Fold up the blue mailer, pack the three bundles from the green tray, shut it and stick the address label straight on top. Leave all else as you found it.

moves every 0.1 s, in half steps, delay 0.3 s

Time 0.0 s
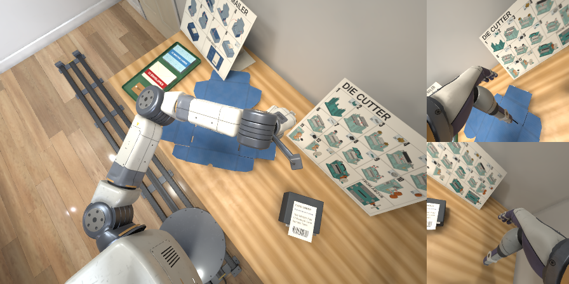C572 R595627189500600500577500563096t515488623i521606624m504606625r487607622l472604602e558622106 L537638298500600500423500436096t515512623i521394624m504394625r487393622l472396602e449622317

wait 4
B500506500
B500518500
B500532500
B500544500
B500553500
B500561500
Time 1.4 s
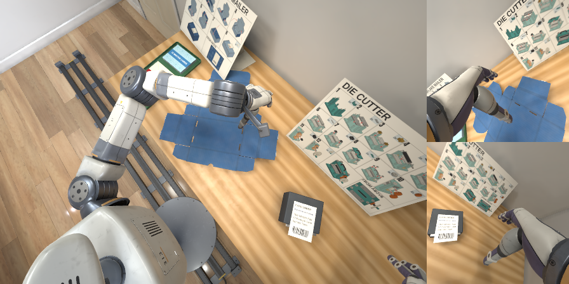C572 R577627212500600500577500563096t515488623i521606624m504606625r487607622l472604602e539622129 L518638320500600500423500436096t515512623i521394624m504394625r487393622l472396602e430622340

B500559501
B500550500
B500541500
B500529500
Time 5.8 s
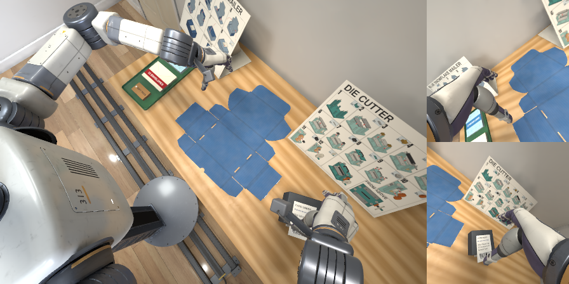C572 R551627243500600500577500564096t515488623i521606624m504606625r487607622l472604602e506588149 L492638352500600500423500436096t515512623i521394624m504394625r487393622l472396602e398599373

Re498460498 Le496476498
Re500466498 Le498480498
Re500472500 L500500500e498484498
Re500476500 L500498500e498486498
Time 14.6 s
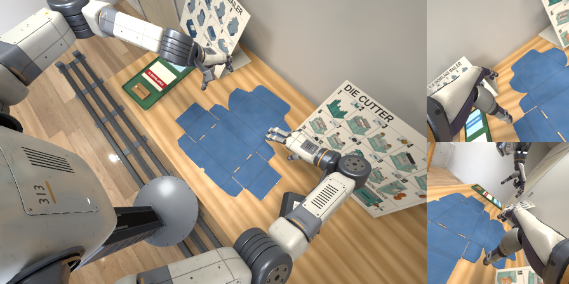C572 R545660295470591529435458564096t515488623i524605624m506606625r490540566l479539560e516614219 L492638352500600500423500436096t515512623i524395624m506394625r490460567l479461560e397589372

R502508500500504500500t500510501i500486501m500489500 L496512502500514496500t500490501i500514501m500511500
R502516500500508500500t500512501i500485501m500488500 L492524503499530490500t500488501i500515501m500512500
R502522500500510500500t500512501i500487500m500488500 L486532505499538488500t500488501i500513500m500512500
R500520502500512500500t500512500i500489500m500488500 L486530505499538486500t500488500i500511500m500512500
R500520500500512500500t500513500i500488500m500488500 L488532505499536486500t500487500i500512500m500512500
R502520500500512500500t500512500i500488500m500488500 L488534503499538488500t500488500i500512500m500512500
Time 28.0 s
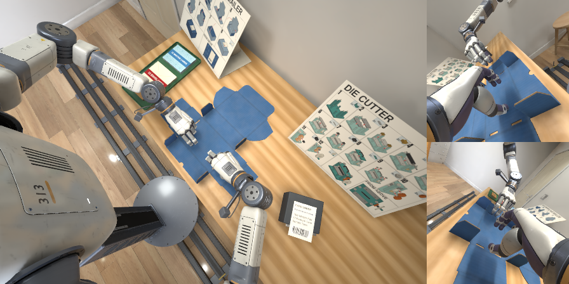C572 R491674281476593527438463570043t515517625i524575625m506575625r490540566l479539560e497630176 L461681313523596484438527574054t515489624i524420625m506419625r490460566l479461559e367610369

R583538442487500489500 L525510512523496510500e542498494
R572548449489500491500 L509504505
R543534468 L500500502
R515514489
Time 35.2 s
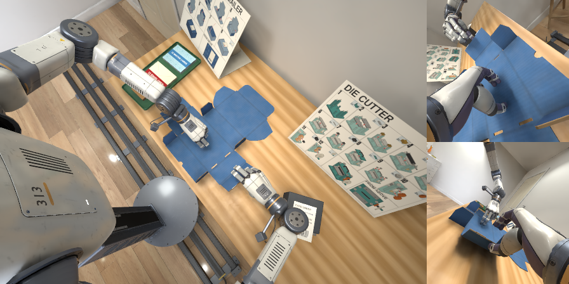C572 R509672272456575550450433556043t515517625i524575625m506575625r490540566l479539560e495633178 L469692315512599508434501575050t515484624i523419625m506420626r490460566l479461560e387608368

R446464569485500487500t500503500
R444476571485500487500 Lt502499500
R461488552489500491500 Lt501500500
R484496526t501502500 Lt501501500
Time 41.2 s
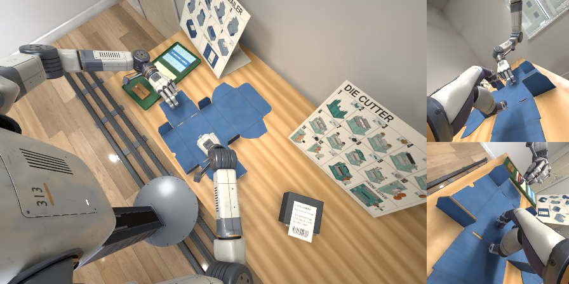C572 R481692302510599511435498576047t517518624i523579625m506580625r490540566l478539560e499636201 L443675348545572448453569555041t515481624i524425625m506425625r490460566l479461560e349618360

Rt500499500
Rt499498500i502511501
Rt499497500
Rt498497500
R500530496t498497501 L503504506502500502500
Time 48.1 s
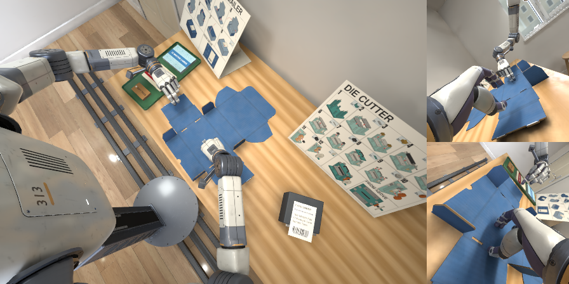C572 R485692297509599511435498576053t515510624i523576625m506580626r490540566l479539560e500634195 L444675353541574447455567559041t515481624i524425625m506425625r490460566l479461560e355622360

Rt503518498i500496501 L499570512528500522500
Rt503518498 L508570495520500516500
Rt503519498i500497501 L524542476
L527508469500500500500
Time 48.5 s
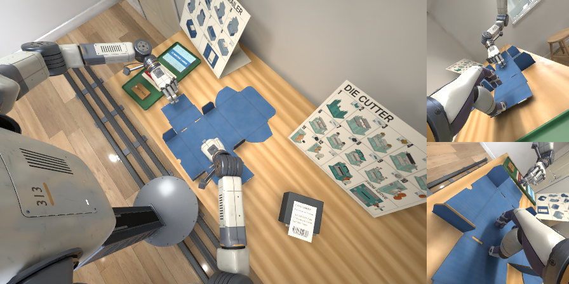C572 R485692297510599511435498576053t515511624i523577625m506580626r490540566l479539560e500634195 L440683359527589464446545571041t515481624i524425625m506425625r490460566l479461560e352617362

Ri500498501 L520480476485500489500t500494500
L513464489472500480500t500486500
Rt504520498i501499501 L511452493466500475500t501480500
Ri501500501 L513448487466502475500t501476500
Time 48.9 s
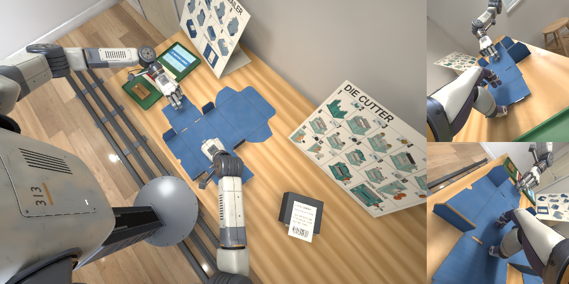C572 R485692297509599511435498576052t515511624i523577625m506580626r490540566l479539560e500634195 L442689356523593470444537574055t515495624i524425625m506425625r490460566l479461560e354619362

Ri501500500 L520444478470502477500t501474499e501508494
Rt503520497i500501500 L529442467476502482500t501474498
Rt503520497 L536440459483500489500t501482498
L540440454t501491499
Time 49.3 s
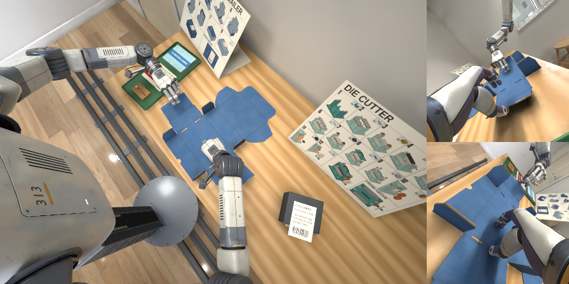C572 R485692297509599511435498576052t515512625i524578626m506580626r490540566l479539560e500634195 L443678355536581454451559564050t515490625i524425625m506425625r490460566l479461560e353621360

Ri500500501 L543446448502500502500t500497499
L549458441509500507500t500501500
L555472437513500511500t500504500e517488512
L558488432511500509500t500506501e529494511
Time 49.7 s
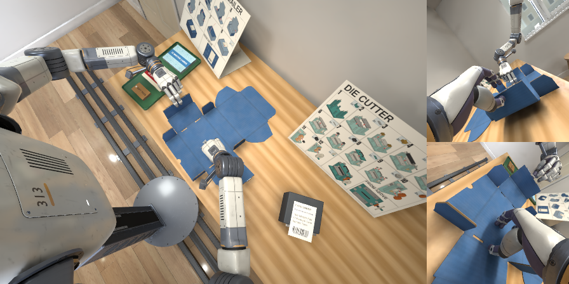C572 R486692297510599511435498576051t515514624i524580625m506580626r490540566l479539560e500634195 L450666345541574447455567559029t515469623i524425625m506425625r490460566l479461560e352620360

L558502432509500505500t500507501
Rt503517498 L547510446504500504500t500507501
L529510469t500507501
L508496499502500502500m500501500
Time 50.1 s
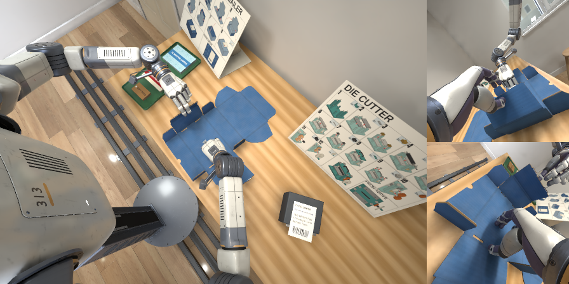C572 R486692297510599511435498576051t515514624i524580625m506580626r490540566l479539560e500634195 L461661330535582454451558565034t515474624i524425625m506425625r490460566l479461560e357619362

L488474523507500505500t500504500
L479452536513500511500t500498500
L479444536517500512500t501486498i500505500m500504499r500500498l500500499
Rt503517498i501501501 L486456527515500513500t500490499i500503500m500502500r500500497l500500498
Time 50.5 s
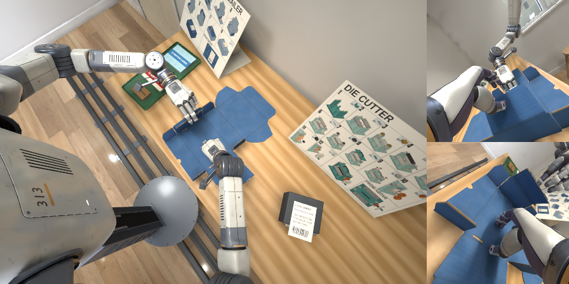C572 R486692297510599511435498576051t515514624i524580625m506580626r490540566l479539560e500634195 L464661326534583456450556566041t515481625i524425625m506425625r490460566l479461560e360620362

L493478517t500492499i500503500m500502500
L501496508502500504500t499507501i500499500m500500501r500500502l500500501
Rt503516498 Lr500500502
Lt500507501
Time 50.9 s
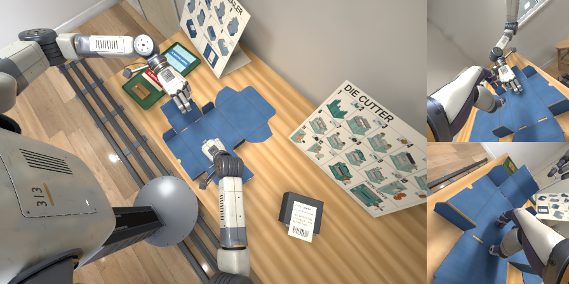C572 R486692297510599511435498576051t515514624i524580625m506580626r490540566l479539560e500634195 L460651332527590465446544571029t516472623i524428625m506428624r490460564l479461558e356610367

Lr500500501
hold
Ri500502501 L503504506
L501504508
Rt503515498
L503504506
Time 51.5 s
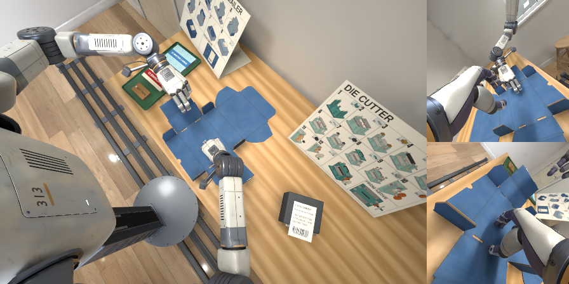C572 R486692297510599511435498576051t515514624i524580625m506580626r490540566l479539560e500634195 L460651332526590466445543572036t515479625i524427625m506428625r490460566l478461560e356609368

Rt503515498
hold
L505504506t500499500i500501500m500501500
R498514500 L524518520505500512500t500495499m500502499r500500499
R496494504 L548536538512502525500t500498500m500502500r499500500e573498511
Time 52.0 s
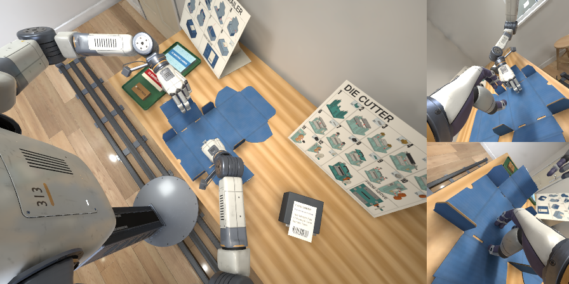C572 R486692297510599511435498576051t515514624i524580625m506580626r490540566l479539560e500634195 L460651332527590466445543572036t515479625i524427625m506428625r490460566l478461560e356609368

R484496520496504498500t501506499i501503501 L565546548517504533500t500493499i500502500m500503499r500500499e605496511
R469506535498510498500t498490501 L569548548519504536500t500499500m500501500r500500501e615492506
R466526529500510498500t498487502i500500499 L564548544519504536500t500493499i500503500m500503500r500500499e620492495
R483542512500506498500t498489501i500501499 L560548543519504534500t500501501i500501501m500501501r500500501e621492487
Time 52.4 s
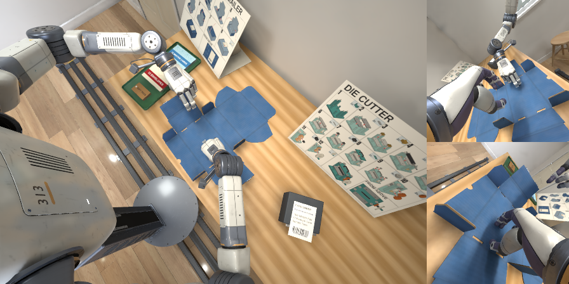C572 R485692297510599509435500576038t518527623i524581626m506580626r490540566l479539560e500634195 L465656337517594470442534574032t515476624i524428625m506429625r490460566l478461560e362610369

R496546498i501507500 L554560539517504529500t500496500i500502500m500502500r500500499e608498478
Rt500496501i502511501 L543576532512502521500t500503500i500501500m500499500r500500501e590508474
R503544494i502513502 L528564522507500513500t500502500e552510477
Rt500497501i503515502
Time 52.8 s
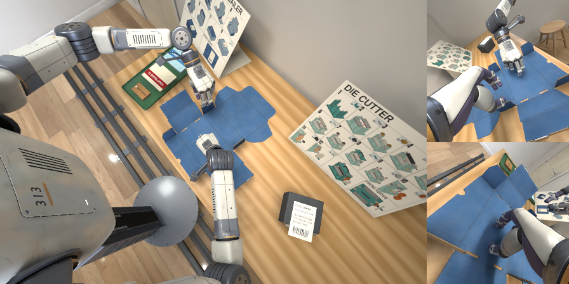C572 R480692302512599510439499579046t515516624i522572624m506580626r490540566l479539560e497637200 L476665346492598482439510579026t515472624i524430626m506432625r490460566l478461560e386608368

Rt500497501i503517502
Rt500496501i503519502 Lt500501500
Ri503521502
Ri503523502
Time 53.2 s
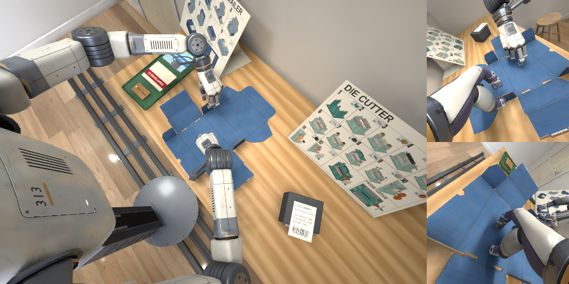C572 R480692303512599509439500580046t515515624i523571624m506580626r490540566l479539560e497637200 L480674349484598486439501579028t515474624i524431625m506431625r490460567l478461560e399609364

Rt500495501i504525501
Ri504526501 L507506505
Ri504528501
Rt500493501i504528500
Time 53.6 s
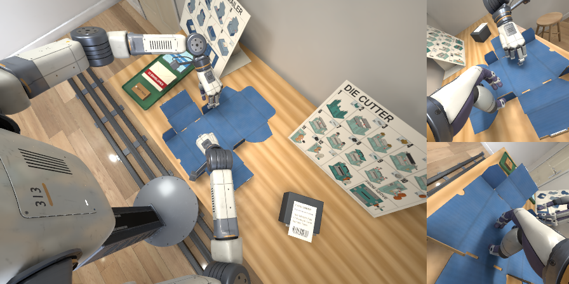C572 R480692302512599509439500580046t515516624i523572624m506580626r490540566l479539560e497637200 L480674349485598487439501579028t515475624i524431625m506431625r490460567l478461560e399610364

Ri504529500
Rt500492501i504530499
Rt500491501i504529499
Ri504529498 L505512506
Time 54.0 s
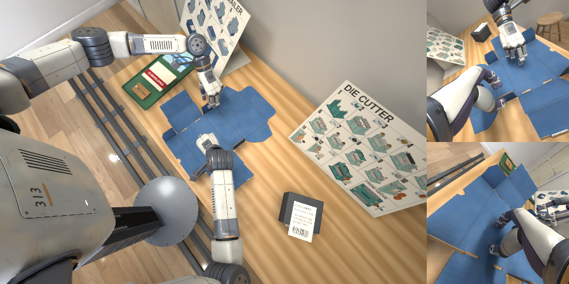C572 R480692302511599510439499579046t515516624i523574625m506580626r490540566l479539560e497637200 L480674349485598487439501579028t515475624i524431625m506431625r490460567l478461560e399610364

R503542494t500491501 L505530506
R503538494t500491501 L503546506
Ri498487502 L505548506
Rt503494501i497479503 L506538503
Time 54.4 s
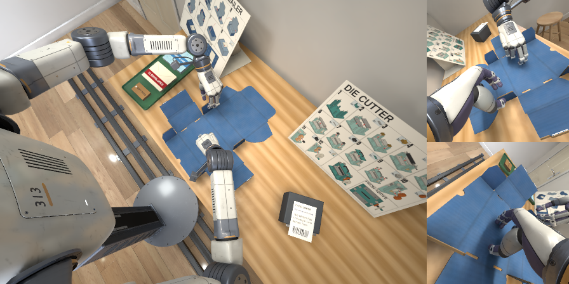C572 R479692303512599509439500579062t513513624i527601624m506580626r490540566l479539560e497637201 L480676350485598487439501579028t515475624i524431625m506431625r490460567l478461560e399610363

Ri497477502
Rt503496500i497476501
Rt503497500i498476500 L502504502
Rt503498500i498477499 Lt500496500i500505500m500504500
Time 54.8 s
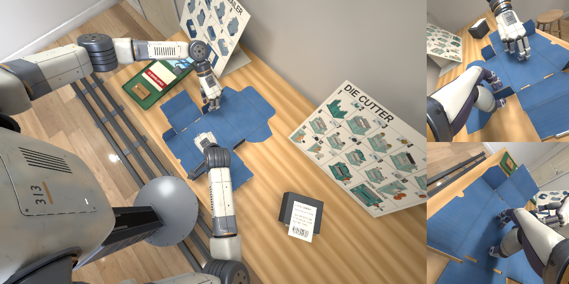C572 R479692303512599509439501579064t513510625i526598624m506580625r490540566l479539560e497637201 L480683350485598486439502579028t515475624i524431625m506431625r490460567l478461560e401613361

Rt504500500i498477499 L504504502
Rt504501500i499478498 Lt500496500i500505500m500504500
Rt504502500i499481498 Lt500496500i500505500m500505500
Lt500496500i500505500
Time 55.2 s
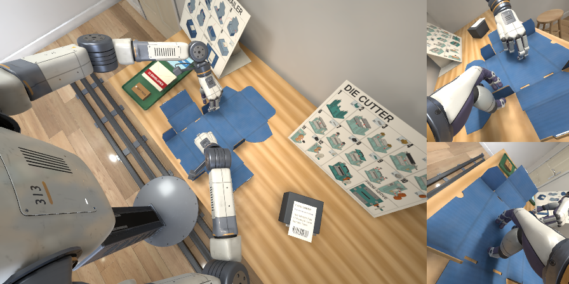C572 R479692304511599510439499579059t514509625i523585625m506580626r490540566l479539560e497637201 L480683350485598486439502579025t515473624i524434625m506433625r490460567l478461560e401613361

Rt504502501i500488499 Li500505500m500505500
Rt505502501i500493500 Lt500496500i500505500m500505500
Rt505503501i501495500 Lt500496500i500505500m500505500
Ri501497500 Lt500496500i500505500m500505500
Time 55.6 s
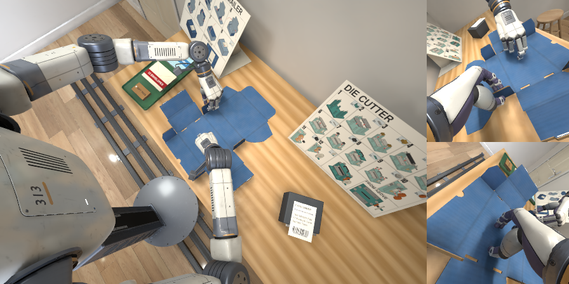C572 R479692303511599510439499579051t514511624i522572624m506580626r490540566l479539560e497637201 L480683350485598486439501579013t515468624i524441625m506439625r490460567l478461560e401613361

Rt505504500i501499501 Lt500496500i500506500m500505500
Ri501500501 Lt500496500i500505500m500505500
Rt504504500i501501501 Lt500496500m500505500
Ri501503501 Lt500498499i499503499m500501499r500500499
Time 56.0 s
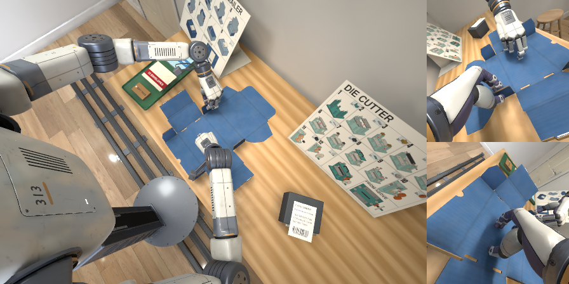C572 R479692303512599510439499579050t515511625i523572624m506580626r490540566l479539560e497637201 L480683350485598486439501579003t515464624i524446626m506445625r490460567l478461560e401613361

Rt504504500i501504501 Lt501491497i498505498m500502498r500500498l501500498
Ri501504502 Lt501484494i498508496m500505496r500500497
Ri501505502 Lt502483493r500500497l501500497
Ri501506502 L500502500502500496500t502483494i498509496m500507497r500500497
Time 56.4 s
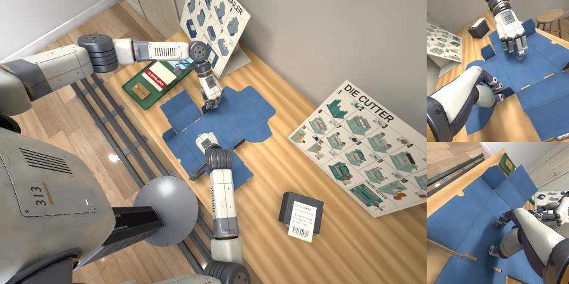C572 R480692303511599510439499579049t515513624i523574624m506580626r490540566l479539560e497637200 L480683350485598486439501579000t515463624i524448626m506447625r490460566l479461559e401613361

Ri501508502 L493498495511502485500r500500497l501500497
Ri501509501 L483494489520500476500i497510496r500500497
Ri501509501 L479492486523500470500r500500497l500500498
Rt503502501i501510501 L476494484521500470500r500500497l500500498
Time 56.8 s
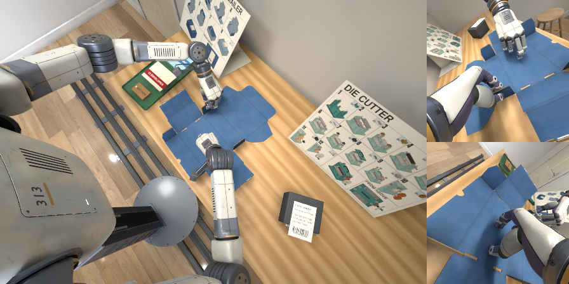C572 R480692303510599511439498579049t515514624i523575625m506580626r490540566l479539560e497637200 L480683350487598488439502579000t515461624i524448625m507448624r490460563l479461557e400613361

Ri501511501 L476498482521502470500e423492519
Ri501512501 L474500480522502472500r500499498l500499498
Ri501513501 L472502478522500472500
Rt503500501 L468506475516500476500
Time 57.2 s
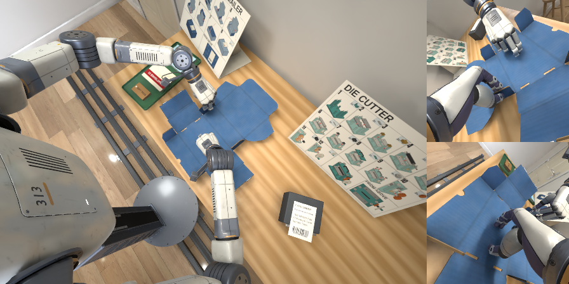C572 R480692303510599510439498579049t515514624i523576625m506580626r490540566l479539560e497637200 L477681347507600504439501579000t515462624i524449625m507448625r490460559l479461554e385613366

Ri502514501 L461512471511502485500m499505497r500499499l500499499
L457520468505502493500
Rt503498500i502515500 L457530468t505483494l500499499
Ri502516500 L465534473500502502500m499505498r499499499
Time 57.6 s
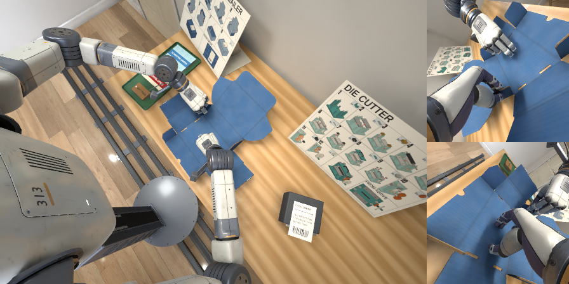C572 R480692302511599510439499579048t515516625i523577625m506580626r490540566l479539560e498637200 L471680343526595518440501580000t514462624i524449625m507449624r490459558l479459552e370612368

Rt503497500 L481526486500502502500
Ri502517501
Rt503496501 Lt506483493r500498499
Ri502518501
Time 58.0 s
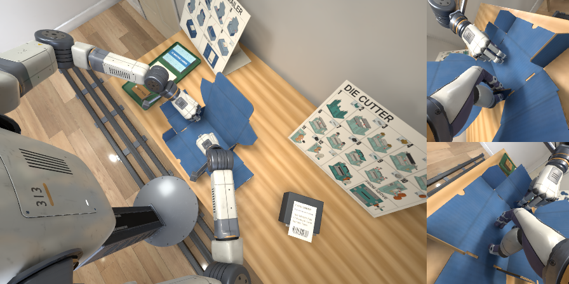C572 R480692302511599510439499579048t515516624i524577625m506580626r490540566l479539560e497637200 L465684338528594520441500580000t513462624i524449625m506449624r490458557l478458551e364613367

Rt503495501i502519500 Lt507481492i497510496
L492516499t508469485i495516493m499511495r500500501
Rt502494500i502520499 L488524495500500502500t510462478i494521490m499515492
Rt502493500 L488532495t510461477i493521489m498515491
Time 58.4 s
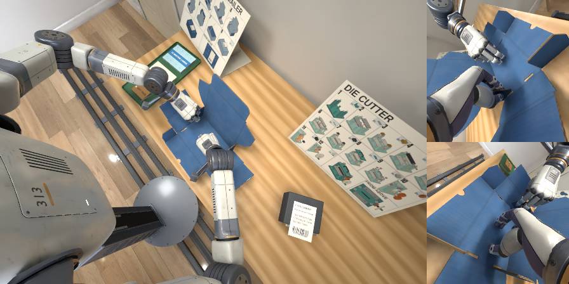C572 R480692302511599510439498579048t515516625i524577625m506580626r490540566l479539560e498637200 L465684338528594520441500580000t513461624i524449625m506449624r490457556l478458551e364613367

Ri502521499 L492534499i491519490m499514492r500500499
Rt502492501 L496538502i493521489
Rt503492501i502520500 L501540506
Rt503491501 L503536508
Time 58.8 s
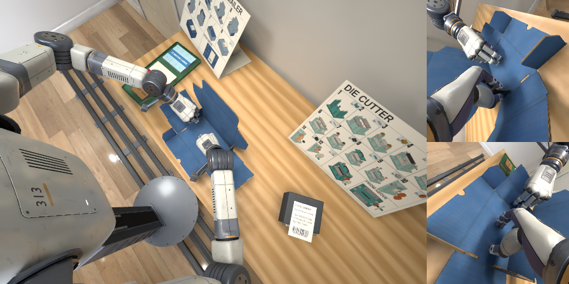C572 R480692302511599510439499579049t515516624i523579625m506580626r490540566l479539560e498637200 L463687337529593521441500580000t514461623i524449626m506450623r490457557l478458551e363614366

Ri502511500 Lt507463478i494521489m499516491
Ri502509499
Ri502503500
Rt505492500i501498500
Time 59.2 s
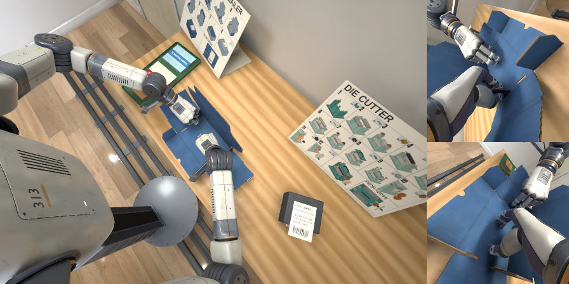C572 R480692302511599511439498579057t514514624i524592626m506580626r490540566l479539560e497637200 L463688336530593521441501580000t514461623i523449626m505450623r490457556l478458551e363615366

R507524491500500498500i501495500
R505490486511502493500t506493500i501493500 L503534508499498506500
R500458478521502486500i501490501
R493432470529502483500t503498500i500490500 L503536508499498506500
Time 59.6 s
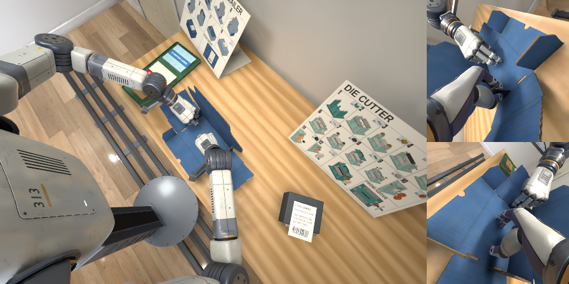C572 R479692303512599510439499579059t513513624i524594625m506580626r490540566l479539560e497637200 L463688336530593521441501580000t513461623i524450625m506450622r490457556l478458551e363615366

R488436457531502483500t497510500i499492500m500495500
R482456437531502483500t496513500i499489500
R479474424529500483500t497512500i499489500m500495500
R476480416529500483500t499509500i499495500m500495500
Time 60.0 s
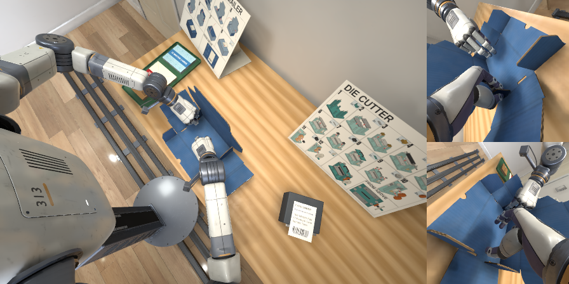C572 R478683298521595525440493579060t519507624i525583626m506580626r490540566l479539560e497636190 L463688336529593521440501580000t513462623i523450625m506450622r490457556l478458551e363615366

R476486416529502483500t500503500i500494500m500495500
R479500424527502484500t500503500i500496500m500495500
R483518441521500488500t500503500m500496500
R493540470t500508499i499496499m500496499
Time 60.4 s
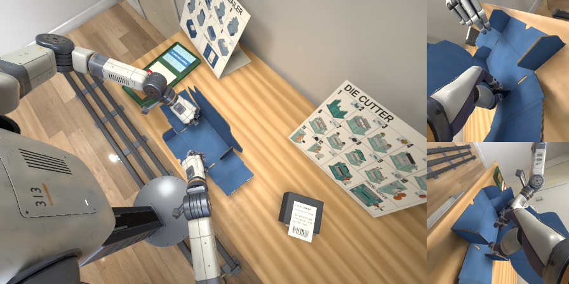C572 R474676282532584543439484577037t515521624i524573626m506573626r490540566l479539560e491631168 L463689336529593521440501580000t513462623i523450625m506450622r490457556l478458551e363615366

R501548492t500501500i500499500m500499500
R506534503500500500500t500501500
hold
R505504506
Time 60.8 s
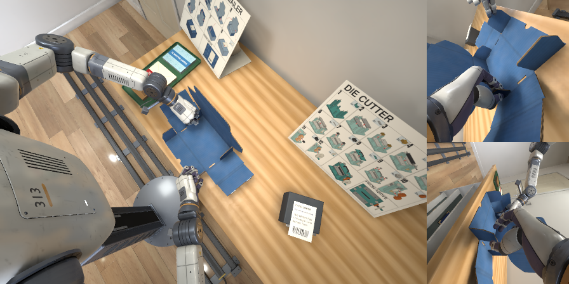C572 R470681272538576553438478575026t515527624i523568625m506568625r490540566l479539560e480626152 L463689336529593521440501580000t513462623i523450625m506450622r490457556l478458551e363615366

Rt500504500i500494500m500495500
hold
Rt500504500i500494500m500495500
Rt500504500i500494500m500495500
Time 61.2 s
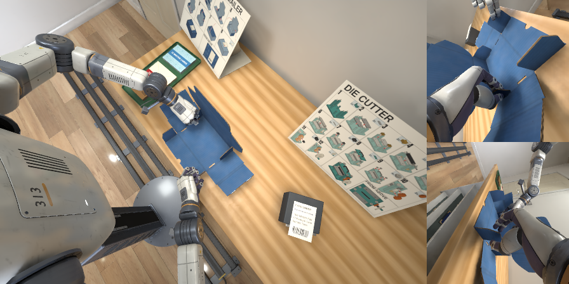C572 R470682272538575554437478575028t515525624i524568626m506569625r490540566l479539560e480626152 L463689336529593521440501580000t513462623i523450625m506450622r490457556l478458551e363615365

Rt500504500i500494500m500495500
Rt500504500i500494500m500495500
Rt500504500i500494500m500494500
Rt500504500i500494500m500495500
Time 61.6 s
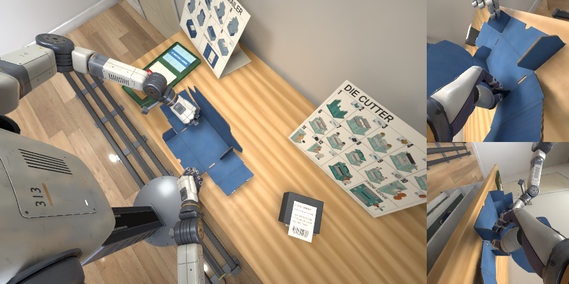C572 R470682272538575553437478575016t515530624i524561626m506562626r490540566l479539560e480626152 L463689336529593521440501580000t513462623i523450625m506450622r490457556l478458551e363615365

Rt500504500i500494499m500494499
Rt500504500m500494499
Rt500505500m500496500
Rt501512496i498494498m500496498r500500499l500500499
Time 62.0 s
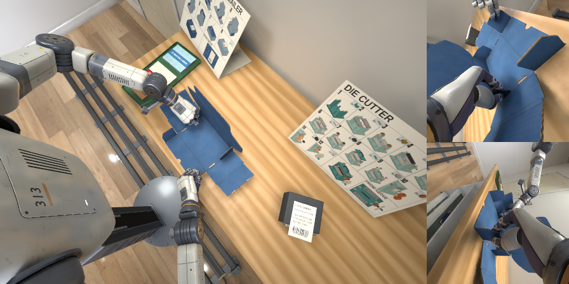C572 R470682272538575553437478575004t515535624i524553626m506555626r490540566l479539560e480626152 L463689336529593521440501580000t513462623i523450625m506450622r490457556l478458551e363615366

Rt503526488i496486494m499490493r500500497l500500497
Rt505538478i494480490m498483488l501500497
R507500507496500504500i493479489r500500497
R513496511491498517500t505537479i492479489m499483489r500500497l501501498
